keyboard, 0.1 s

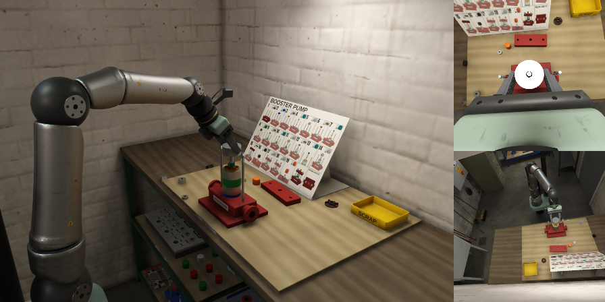R 7 369 1017, 49 82 31, 53 0 -85, 57. Base. Camera 597, 0 35 94, 100 1 0

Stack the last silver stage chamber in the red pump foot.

> f14 x6
